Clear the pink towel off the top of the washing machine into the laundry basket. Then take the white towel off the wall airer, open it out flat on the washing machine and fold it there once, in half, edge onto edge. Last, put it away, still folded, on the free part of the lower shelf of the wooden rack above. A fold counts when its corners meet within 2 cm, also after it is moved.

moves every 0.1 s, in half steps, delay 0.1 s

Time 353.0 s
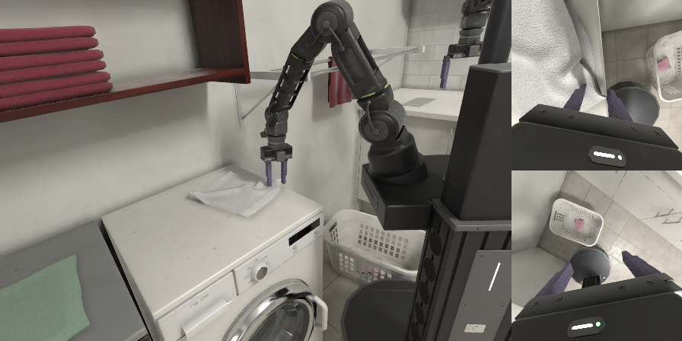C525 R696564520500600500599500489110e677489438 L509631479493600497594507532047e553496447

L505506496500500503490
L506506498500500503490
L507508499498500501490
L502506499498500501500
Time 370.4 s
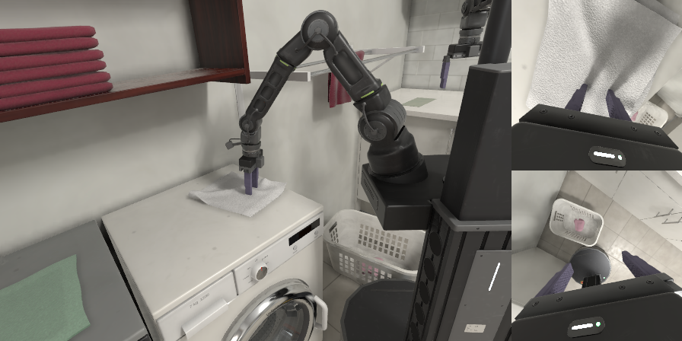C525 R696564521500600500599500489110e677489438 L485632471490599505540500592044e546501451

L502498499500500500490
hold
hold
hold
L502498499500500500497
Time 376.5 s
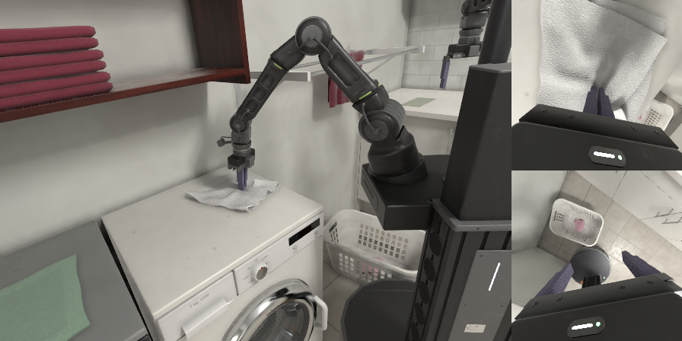C525 R696564520500600500599500489110e677489438 L475630476488599509555499583005e542504453

L496498508503512500500
L499498506503508500500
L500500503501504502500
hold
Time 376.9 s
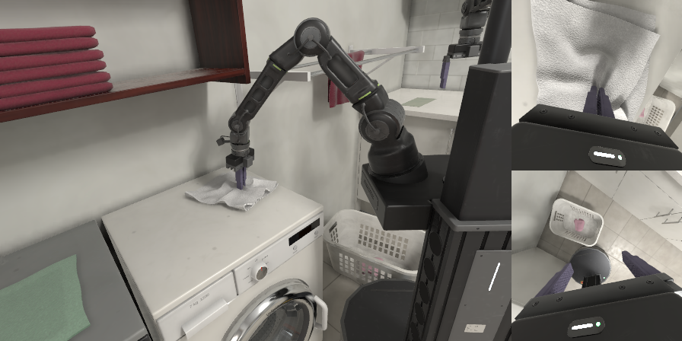C525 R696564520500600500599500489110e677489438 L474630477489599511560498580005e541505453

L502498499
hold
L502498499500502500507
hold
L500498497500500500510
L501498494500500500505e498500491
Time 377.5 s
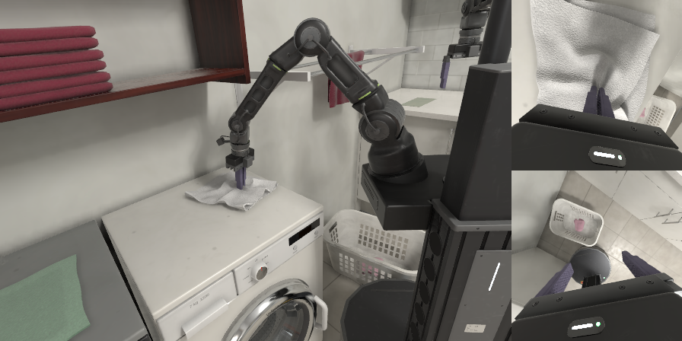C525 R696564520500600500599500489110e677489438 L474630477489599511561498580011e541505454

L501498494500500500505
L498496494
L498494494501500502515
L498486494
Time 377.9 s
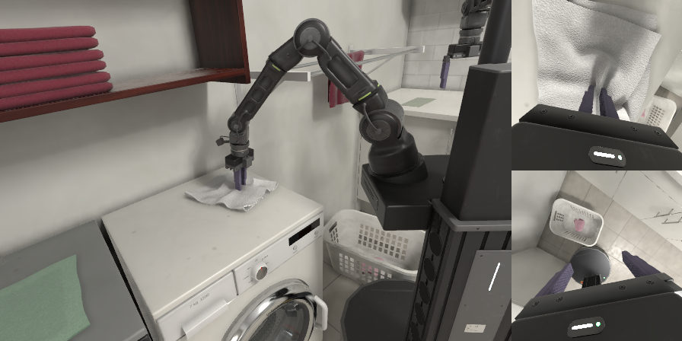C525 R696564520500600500599500489110e677489438 L473630477489599511560498580015e540505452

L499478493500502500517
L503470495498504501500
L512468495497508503508
L524474501495516507500
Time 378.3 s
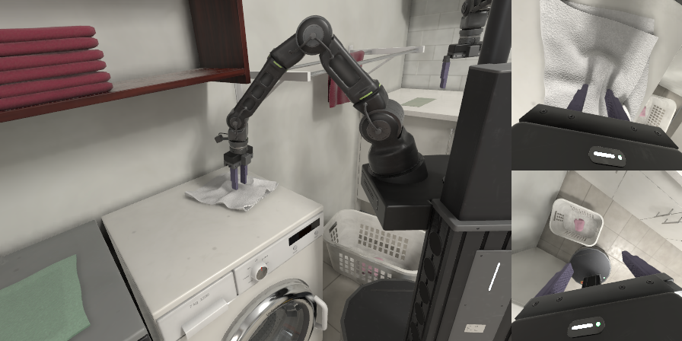C525 R696564520500600500599500489110e677489438 L473626475488599511562499579040e543503451

L534482503495524509507
L542488507493530511500
L545490507492532512506
L548492508492532512500
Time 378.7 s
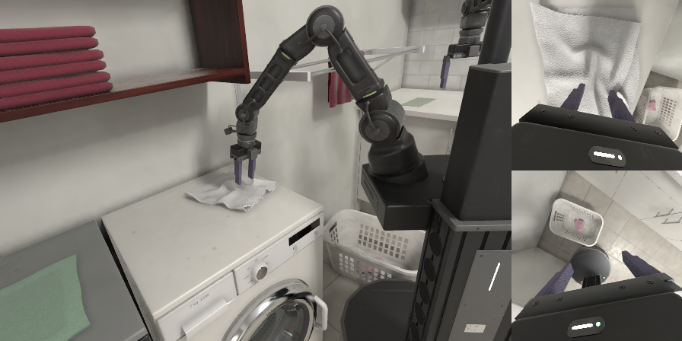C525 R696564520500600500599500489110e677489438 L481622477482598509576508564058e551497446

L548492508492532512505
L542492507493530511500
L536494506495524509500
L528496503495518507500
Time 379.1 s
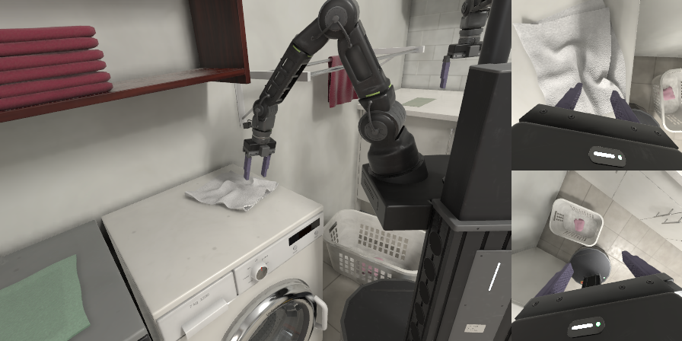C525 R696564520500600500599500489110e677489438 L489621478476597508587518546065e557494442

L517496502497512503500
L507496499498504501500
L504498499
hold
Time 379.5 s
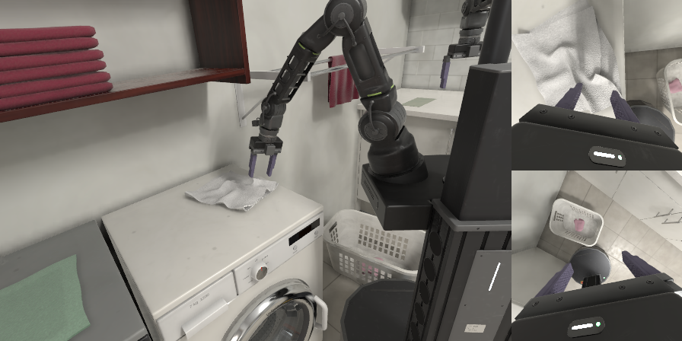C525 R696564520500600500599500489110e677489438 L493620479474596508590522537065e559493440

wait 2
R502500499
R502504499
R502508499e500508500 Le506506495
R502512499e500516500 Le511512491
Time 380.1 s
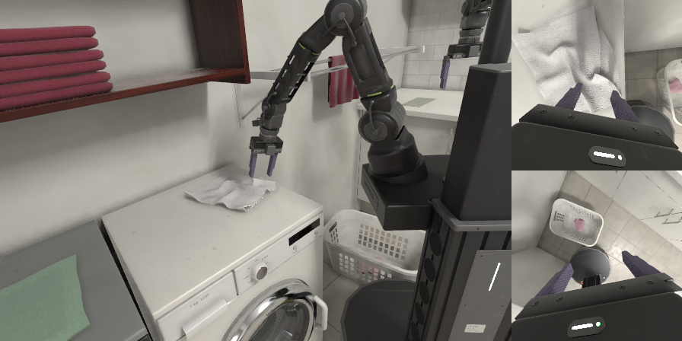C525 R696565521500600500599500489110e677490438 L494620479474596508590522538065e560493440

R503514497e500518500 L502496499e512514490
R503516497e500518500 Le512514490
R502520499e500520500 Le512516490
R502524499e500524500 Le514520489
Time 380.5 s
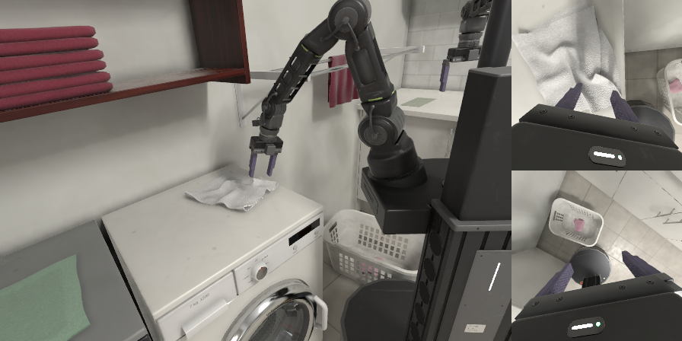C525 R696568520500600500599500489110e677493438 L494620479474596508590522537065e562496439

R502526499e500528500 Le517522486
R502530499e500530500 Le517526483
R502532499e500532500 Le517528483
R502534499e500536500 Le519530485
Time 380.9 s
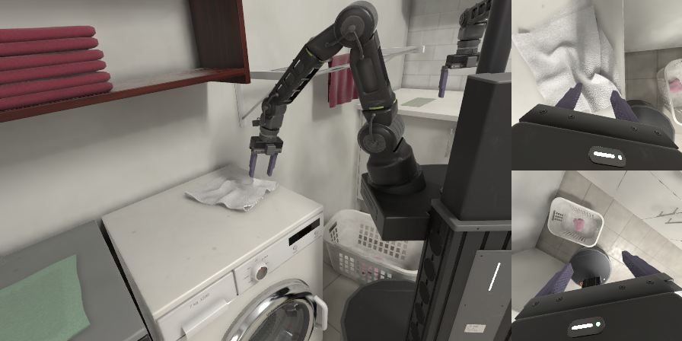C525 R696575521500600500599500489110e677501438 L494620479474596508590522537065e566503435

R502536499e500538500 Le520534484
R502538499e500540500 Le519536482
R502538499e500540500 Le517538483
R502540499e500540500 Le517538486
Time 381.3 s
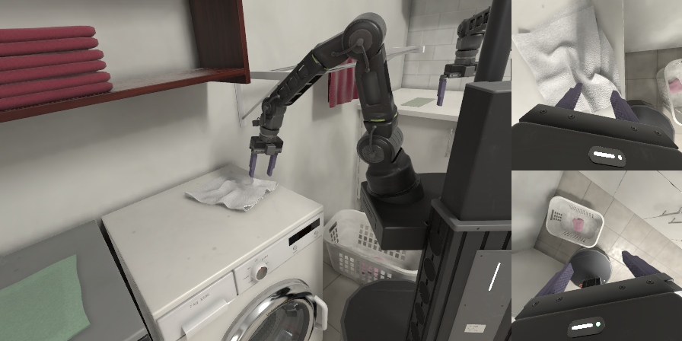C525 R696582521500600500599500489110e677507438 L494620479474596508590522538065e569508432

R502542499e500540500 Le517538486
R500542497e500540500 Le514538486
R500542497e500540500 L502498499e513538487
R502544499e500540500 Le514538489
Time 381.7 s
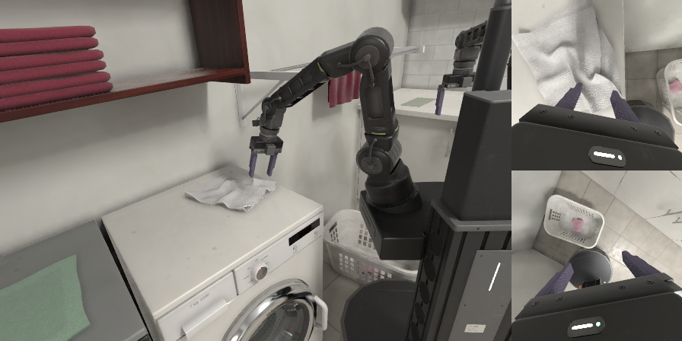C525 R696592520500600500599500489110e677516438 L494620479474596508590522538065e573517429

R502544499e500540500 Le512540490
R502542499e500540500 Le510540490
R502540499e500540500 Le510540490
R502540499e500540500 Le509540492
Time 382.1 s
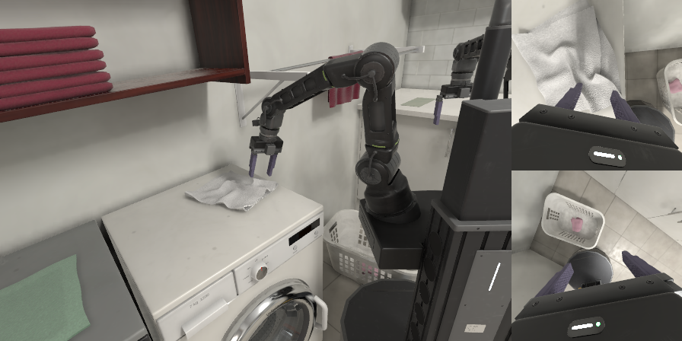C525 R696602520500600500599500489110e677525438 L494620479474596508590522538065e576526426

R503538500e500540500 Le509540492
R503538500e500540500 Le508540494
R500540500e500540500 Le506540495
R499538498e500540500 Le506540495
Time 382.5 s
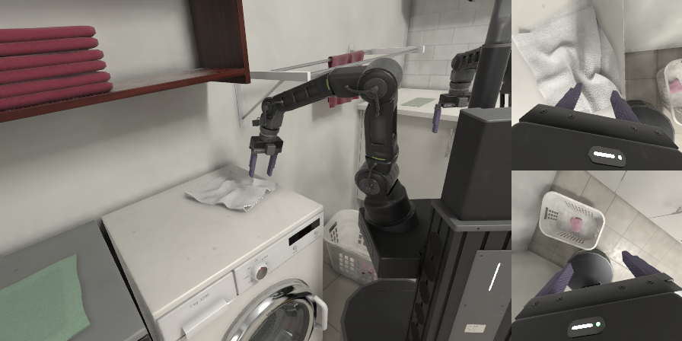C525 R696611520500600500599500489110e677534439 L494620479474596508590522538065e578535424

R502536499e502540499 Le505540496
R502532499e502540499 Le505540496
R502530499e500540500 Le502540496
R502528499e500536500 Le502536496
